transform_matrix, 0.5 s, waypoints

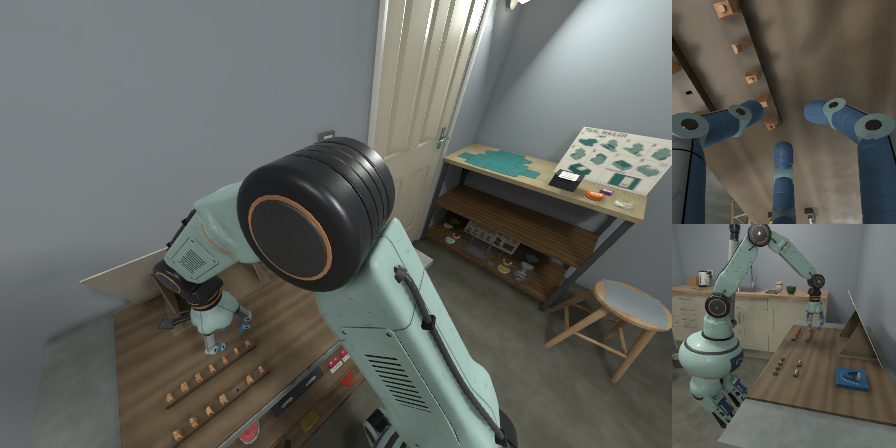R 423 182 89, 1 -1 -100, 70 -72 2, 40, tips 0 -28 147, 24 14 147, -24 14 147. Base. Camera 41 154 650, 60 -51 -61, -64 -77 0
matrix: 0.716 0.698 0.008 0.423 0.699 -0.715 -0.014 0.182 -0.004 0.015 -1.000 0.089; gripper: 0.040; thumb: 0.000 -0.028 0.147; index: 0.024 0.014 0.147; middle: -0.024 0.014 0.147
base: 0.000 0.000 0.000

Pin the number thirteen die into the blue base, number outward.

matrix: 0.855 0.519 -0.006 0.394 0.519 -0.855 -0.010 0.298 -0.010 0.006 -1.000 0.078
